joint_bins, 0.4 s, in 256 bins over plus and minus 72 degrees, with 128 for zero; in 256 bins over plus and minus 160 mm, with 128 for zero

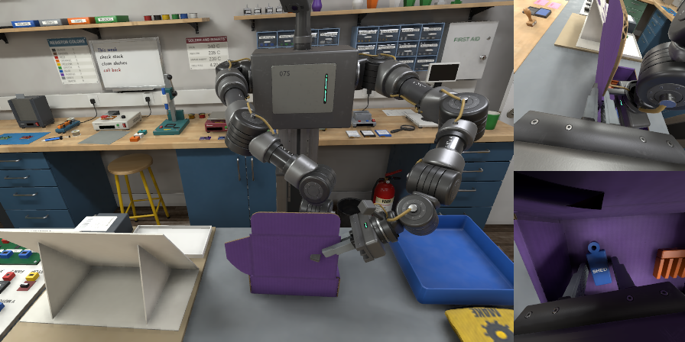R joints 80 -10 -115 56 -65 3 150, 548 11 18, 1 0 -100, 15 -99 0, 43. L joints 83 22 -108 65 -22 42 60, 633 33 175, -7 -84 -54, -100 8 0, 7. Torso joints 891. Base. Camera 1164 -74 673, -88 -9 -47, -7 100 -5

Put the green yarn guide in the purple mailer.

136 132 135 139 120 128 133 101 128 128 128 128 128 128 128 0 128 128 128 128
